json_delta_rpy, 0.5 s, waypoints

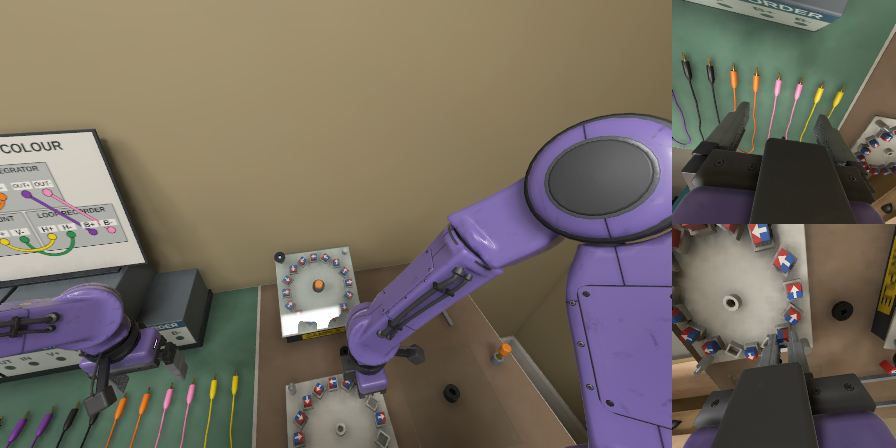R 344 -118 48, 1 0 -100, 100 -1 1, 15. L 410 280 122, 0 0 -100, 0 -100 0, 94. Base. Camera 135 -17 654, 77 -16 -62, -20 -98 0

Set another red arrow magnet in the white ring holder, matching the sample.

{"right": {"position": {"x": -0.1, "y": -0.9, "z": -13.2}, "grip": 0.00}, "left": {"position": {"x": 0.0, "y": -0.3, "z": 0.2}}, "base": {"forward": 0.2, "left": 0.0, "turn_left": 0.0}}
